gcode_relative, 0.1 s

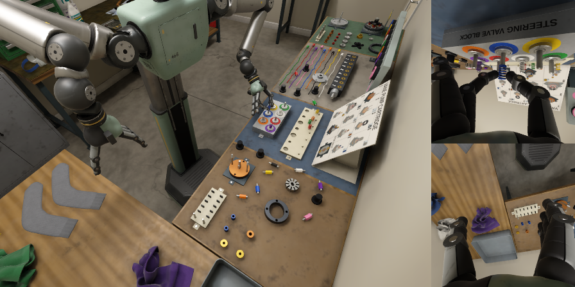R 325 -455 1267, 0 0 -100, 0 100 0, 126, tips 0 -75 145, 23 74 147, 0 74 147, -23 74 147. L 385 294 973, 78 -15 -61, 18 98 0, 12, tips 0 14 144, 23 -94 137, 0 -15 146, -23 -90 138. Base. Camera 822 -515 1789, -46 42 -78, 73 68 -6

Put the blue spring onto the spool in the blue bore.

T2 G91 G1 X-0.1 Y0.1 Z-4.6 A0.0 B0.0 C0.0 S0.3
